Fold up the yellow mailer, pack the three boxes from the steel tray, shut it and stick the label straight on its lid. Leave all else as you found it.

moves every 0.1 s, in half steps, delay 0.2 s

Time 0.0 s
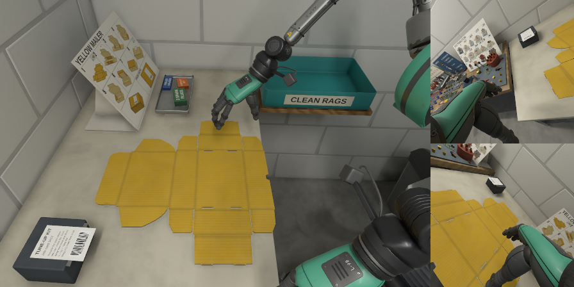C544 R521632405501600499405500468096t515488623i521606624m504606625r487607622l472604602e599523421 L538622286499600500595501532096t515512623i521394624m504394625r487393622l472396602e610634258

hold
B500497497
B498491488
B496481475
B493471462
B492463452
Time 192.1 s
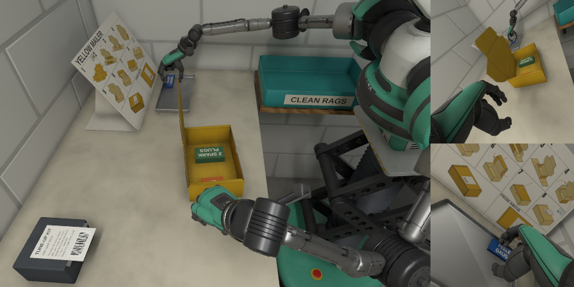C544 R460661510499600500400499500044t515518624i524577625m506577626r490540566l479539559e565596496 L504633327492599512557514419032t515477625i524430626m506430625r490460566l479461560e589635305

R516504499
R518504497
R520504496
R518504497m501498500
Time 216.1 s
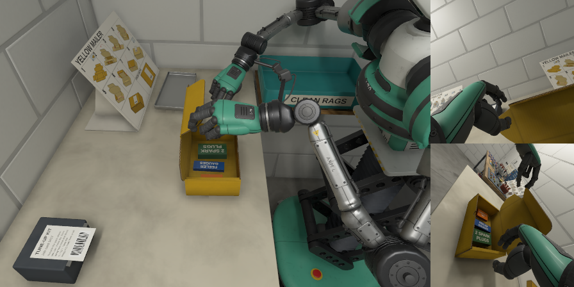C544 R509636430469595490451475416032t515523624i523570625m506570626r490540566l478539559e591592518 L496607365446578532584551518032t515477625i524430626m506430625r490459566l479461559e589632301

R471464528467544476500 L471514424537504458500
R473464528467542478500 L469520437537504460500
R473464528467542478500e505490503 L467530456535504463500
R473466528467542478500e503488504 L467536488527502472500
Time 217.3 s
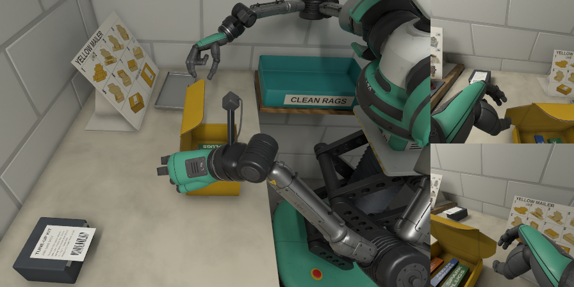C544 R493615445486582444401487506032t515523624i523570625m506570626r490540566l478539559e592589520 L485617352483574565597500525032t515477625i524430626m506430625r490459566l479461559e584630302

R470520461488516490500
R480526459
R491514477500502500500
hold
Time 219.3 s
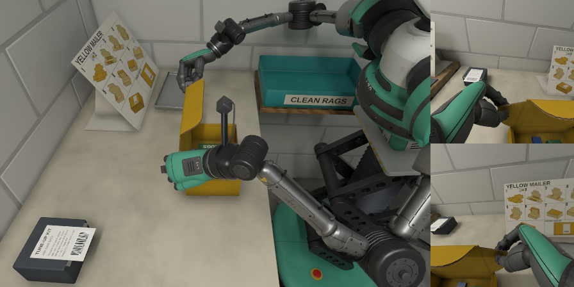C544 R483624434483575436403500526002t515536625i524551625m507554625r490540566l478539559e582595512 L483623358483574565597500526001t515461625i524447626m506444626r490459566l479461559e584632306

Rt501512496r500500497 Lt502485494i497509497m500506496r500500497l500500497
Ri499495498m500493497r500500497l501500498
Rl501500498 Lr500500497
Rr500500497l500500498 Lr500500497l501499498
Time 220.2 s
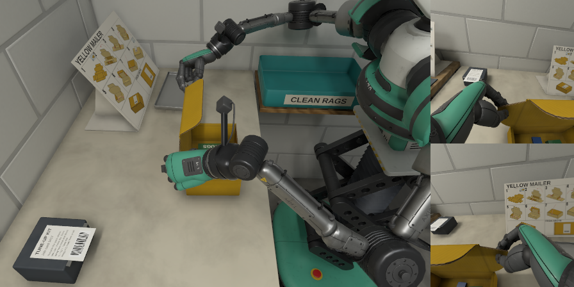C544 R483624434483575436403500526000t515538624i523551624m507553625r490540558l479540553e582595512 L483623358483574565597500525000t515460624i523448626m507445625r490459559l479460554e584632306

hold
Rm499494497r499501499l500501499
Lr499499499l500499499
R504500501500506500500 L504498499500494500500
R510500500500516500500r500502499l500501499 L510498500500484500500
R516500499500522500500 L516498501500476500500
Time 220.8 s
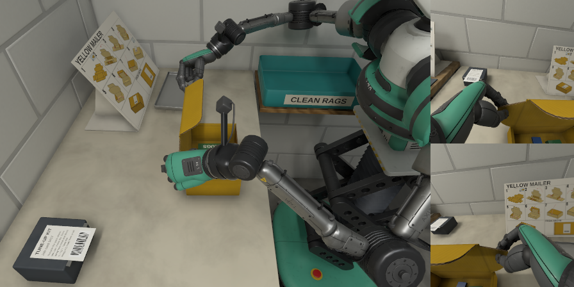C544 R483624433482574436404500527000t515538624i523551624m507553625r490541556l478541551e582595512 L483623358482574565596500526000t515460624i523448626m507445625r490458556l478459551e584633306

R518500499500526500500 L519496502500474500500
R518500497500528500500 L519498504500474498500
R519500492500530500500 L520500508500470498500
R520500488500532500500 L521500512498468500500
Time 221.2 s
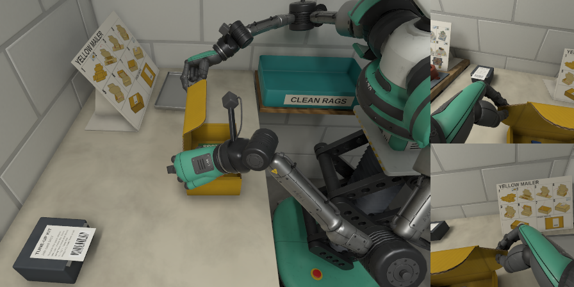C544 R486624433471574440409500543000t515538624i523550624m507554625r490543556l478542551e583596512 L486623359472574561591500542000t514460624i523449626m507444626r490458556l478459551e586635308

R522500486500534500500 L521498514498466500500e502512520
R521500484500534500500 L520498517500468500500t504486495i499506498m499508496r500499499
R521500482500532500500t502510497m499491496 L520498519500468500500
R520500478500530500500 L518500521500470500500t506488495i499507497m499510495
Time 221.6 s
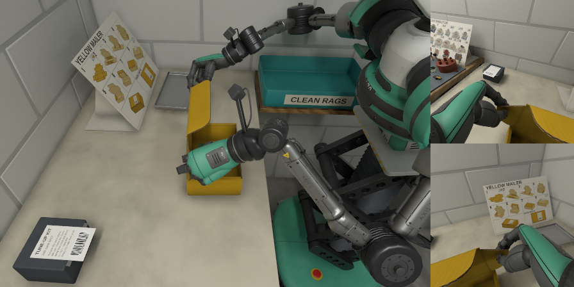C544 R489624433458574448422499562000t513540623i523551624m507556626r490543556l478542550e580599510 L489623360458574552578500562000t512459624i523449626m507443626r490458556l478459551e587638311

R519500472500528500500t504508498i499494498m498489495e465512466 L518498527500472500500
R518500468500524500500 L516498529500474500500
R516500466500522498500 L516498531500476500500t507489496
R515504464498518500500t504508497i498491496m500493496 L514502532502480502500i496511496
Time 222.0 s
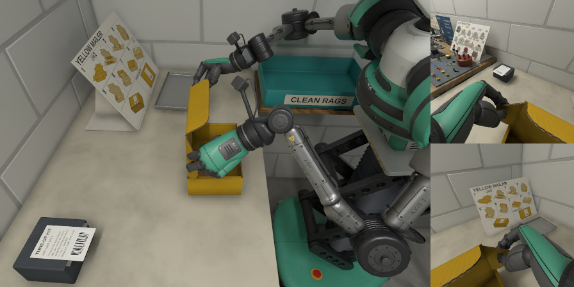C544 R492623430448574458436499577000t513540623i524553625m506554625r490543556l478542550e575602504 L492623363448574542564500577000t513458623i525447626m507444625r490457556l478459551e586640318

R513506463495514507500m501495498 L513504536505488507500
R514510458492508510500 L512506538508492511500i496512496m499505498
R514510458492506512500i498491496m500499499 L514506540509494513500e513510514
R520516466494502509500 L519512533508498509500t502487495m500501499
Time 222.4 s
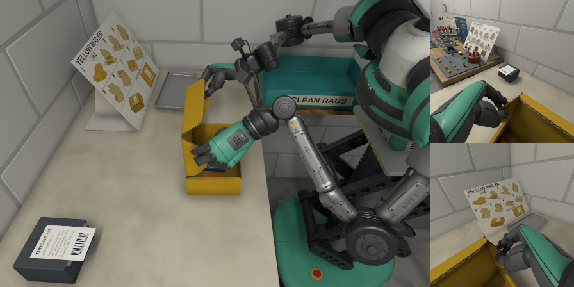C544 R495623424440570462446499584000t517538624i524555626m506551624r490543556l478542550e570605498 L495623368440571538554500584000t517460624i525443627m506448624r490457556l478459551e586642324

R528526474495498505500t497511496m499498499 L527520523505502505500
R533534481496494503500t495509497i497486495 L531528514503504504500t497487495m500501499
R534538485e514512509 L533534512502506502500
R532540486498494498500e514510509 L533536512502506500500
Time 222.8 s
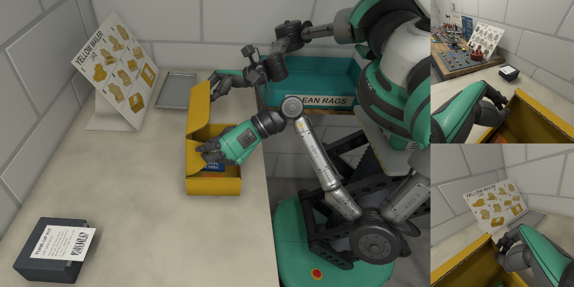C544 R499626422434565462449499586003t519539624i525560627m506553625r490543556l478542550e571609497 L499625371435565538551501586002t520460624i526440628m506447624r490457556l478459551e591644323

R532542486498494498500 L531538512502506500500t497488496i496518494m500502500
R528544488496492501500 L527542511504508501500
R525548491497490505500 L522546508505510503500
R519548494495488505500t496509497m500498499 L520548506507510505500t498486495m500501500
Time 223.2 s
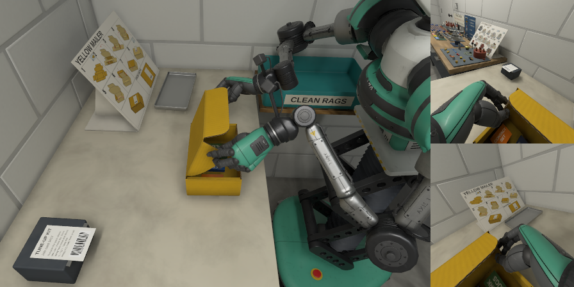C544 R507632422432562461449499586004t517538624i524561627m506553625r490543556l478542550e575611499 L507631371432562540551501586003t518461624i527440628m506447624r490457556l478459551e600646319

R517548495493488507500 L517548505507510507500
R514540497495488505500 L515540503505512505500e539490462
R511528502496488501500 L510528498502512502500e524486465
R505518505 L503516495502512498500
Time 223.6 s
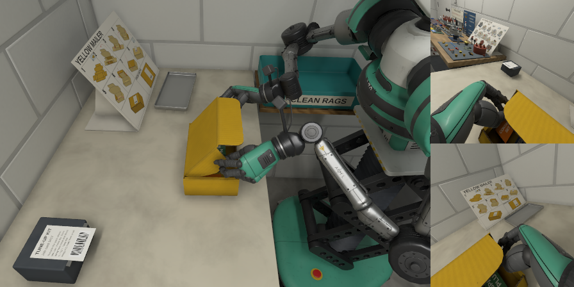C544 R510639422430557456445498584004t514537624i524560627m506554625r490543556l478542550e581614502 L510638370431557545555501584003t516462625i527440628m506446625r490457556l478459551e611645313

R502514508500490498500 L500512492
R501512506t501510497i497485495 L501512494499508496500t501485495i494518494m500501499
Ri497484494 Lt501485495m500504497
R500508502501496496500t498512496m500496498
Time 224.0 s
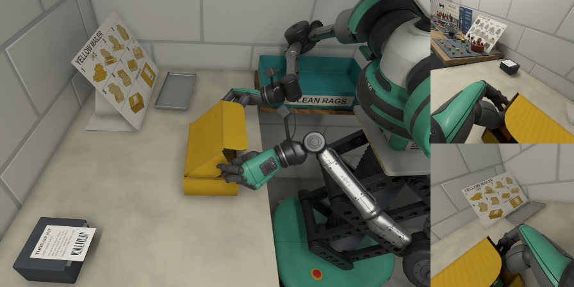C544 R511640424432556453442499582004t516535625i524556626m506552624r490543556l478542550e584613505 L511640369433557548558500582003t517464625i525443627m506448624r490457556l478459551e613643309

hold
Ri496487495 Lt498483494m500502499
L500500500500500500500
hold
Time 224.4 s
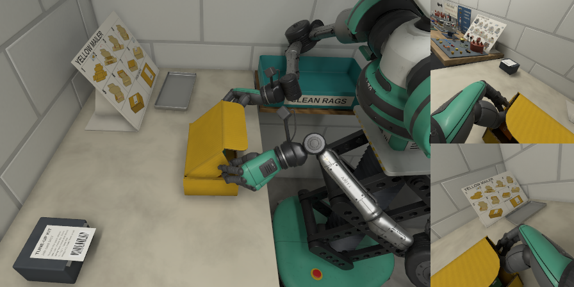C544 R511641424433557453442499582004t516534625i525556626m506550623r490543556l478542550e584613506 L511640369433557548558500581003t517464625i524444627m506449623r490457556l478459551e613643308

hold
hold
L500500500500500500500
Lt498483494m500501500
hold
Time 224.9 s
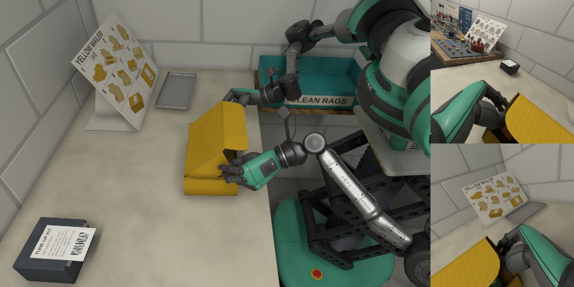C544 R511641424433557453442499581003t516534625i524555626m506550623r490543556l478542550e584613506 L511640369432557547557500582002t517464625i524444627m506449623r490457556l478459551e613643309

hold
Lt498484495i497514495
Lt499493498i499506498m500501500
Lt500501500i500499500m500499500
hold
Lt500501500i499498500m500497500
Lt500501500i499498500m500497500
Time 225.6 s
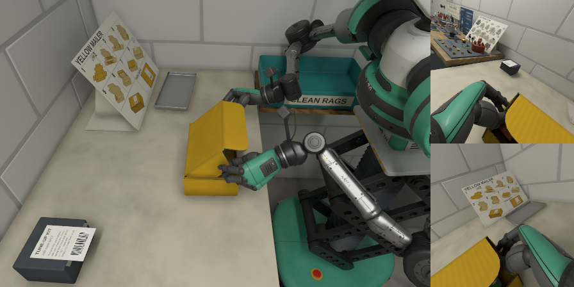C544 R511641424433557453442499582003t516535625i524555626m506550623r490543556l478542550e584613506 L511640368432557547557500582005t517466625i525443627m506449623r490457556l478459551e613643309

Lt500503499i499496499m500496500
Lt499508498i499487499m500489501r500502504l500500503
Lt499510499i500489499m500488502r500501504l500501503
Lt499506500i500493499m500490502r500502507l501502506
